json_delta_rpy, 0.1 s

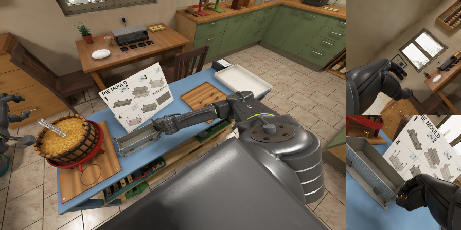R 438 -137 95, 1 1 -100, 99 12 2, 6, tips 13 29 104, 20 47 105, 5 48 105, -9 35 47, -18 35 43. L 590 260 403, 78 -13 -62, -61 11 -79, 32, tips 13 -17 105, 20 -62 106, 5 -61 105, -8 -34 55, -18 -33 50. Base. Head -31 55. Camera 115 -37 710, 49 -30 -82, -52 -85 0

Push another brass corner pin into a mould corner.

{"right": {"position": {"x": 0.1, "y": -0.1, "z": -2.2}, "grip": 0.00}}
